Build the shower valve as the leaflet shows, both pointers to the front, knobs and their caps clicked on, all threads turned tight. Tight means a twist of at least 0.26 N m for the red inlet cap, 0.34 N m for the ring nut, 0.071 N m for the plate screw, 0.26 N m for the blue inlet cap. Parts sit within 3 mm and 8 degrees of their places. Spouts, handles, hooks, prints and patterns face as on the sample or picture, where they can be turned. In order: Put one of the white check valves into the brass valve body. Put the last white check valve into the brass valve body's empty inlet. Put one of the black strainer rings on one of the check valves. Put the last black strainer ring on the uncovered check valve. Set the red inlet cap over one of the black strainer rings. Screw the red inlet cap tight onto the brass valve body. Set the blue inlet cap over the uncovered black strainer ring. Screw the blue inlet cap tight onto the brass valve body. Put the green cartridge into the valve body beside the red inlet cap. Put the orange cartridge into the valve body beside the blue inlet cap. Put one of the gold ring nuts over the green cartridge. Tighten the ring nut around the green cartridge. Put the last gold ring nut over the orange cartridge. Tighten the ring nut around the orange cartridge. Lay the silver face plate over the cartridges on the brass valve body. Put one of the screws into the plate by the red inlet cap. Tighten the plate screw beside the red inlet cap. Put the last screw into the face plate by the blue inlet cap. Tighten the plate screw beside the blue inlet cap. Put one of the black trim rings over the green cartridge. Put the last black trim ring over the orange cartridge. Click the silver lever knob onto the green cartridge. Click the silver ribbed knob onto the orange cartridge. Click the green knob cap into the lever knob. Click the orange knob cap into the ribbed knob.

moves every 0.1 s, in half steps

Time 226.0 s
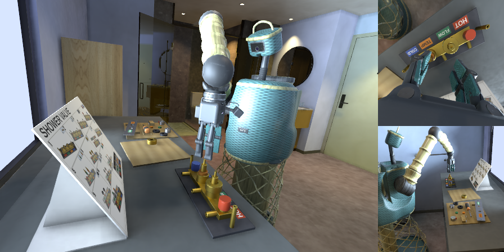C514 R516545385500600498463498407055e519435491

R436488602502432499500e408480594
R435510605502432499500e403490594
R434520607502432499500e401500594
R435524609501432497500e404508595
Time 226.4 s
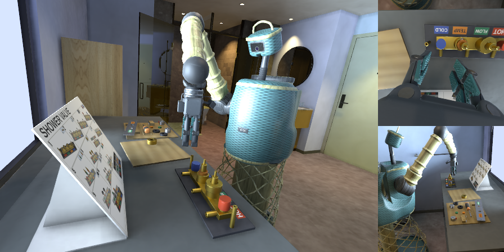C514 R501548408501600498514498401055e498432511

R435526609502434499500e407516598
R434524607500434500500e411524601
R436524607500432500500e414530606
R434524607502434499500e418538606
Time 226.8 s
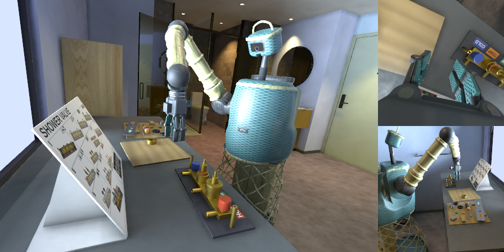C514 R487553432501600498561498421055e478437535

R434524607503434501500e423544611
R435524605501434502500e431548614
R434524607502432499500e437554617
R434524607502432499500e443560621
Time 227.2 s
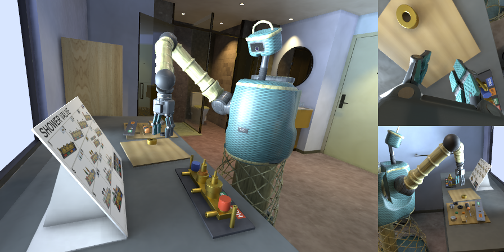C514 R472559456502600499592498461055e462448561

R435526605501434502507e450566622
R441528598501434502500e459568613
R445530589503434501500e467570602
R455532573503434501500
